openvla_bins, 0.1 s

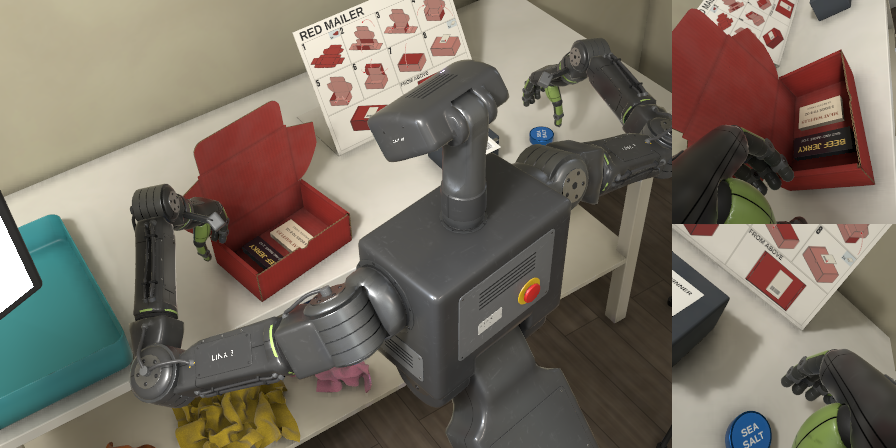R 464 -255 2080, 8 72 69, -54 -55 64, 82, tips 15 -2 124, 21 95 126, 4 95 125, -13 96 122, -28 95 107. L -232 41 1755, 9 71 70, -38 67 -64, 34, tips 15 -22 125, 21 -71 125, 4 -71 125, -13 -72 121, -27 -74 109. Base. Camera 1391, -9 -71 -69

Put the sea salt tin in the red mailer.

128 135 134 128 128 128 204 128 131 128 128 125 128 128 124 128 128 125 128 128 125 129 128 128 128 128 128 128 89 128 128 128 128 128 128 128 128 128 128 128 128 128 128 128 128 128 128
